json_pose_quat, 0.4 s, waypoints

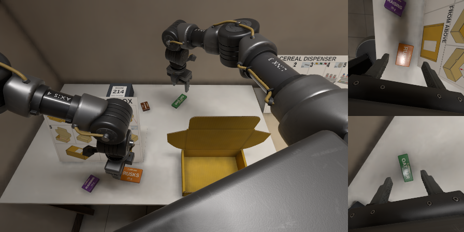R 662 -303 125, 9 -15 -98, -87 -49 0, 66. L 382 63 124, 10 15 -98, 83 -55 0, 76. Base. Camera 117 -29 720, 53 -23 -81, -40 -92 0
{"right": {"position": [0.662, -0.303, 0.125], "rotation": [0.043, 0.860, -0.503, 0.077], "gripper": 0.066}, "left": {"position": [0.382, 0.063, 0.124], "rotation": [0.042, -0.878, -0.471, -0.078], "gripper": 0.076}, "base": [0.000, 0.000, 0.000]}

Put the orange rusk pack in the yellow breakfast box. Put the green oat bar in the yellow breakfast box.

{"right": {"position": [0.662, -0.303, 0.092]}, "left": {"position": [0.382, 0.063, 0.093]}}
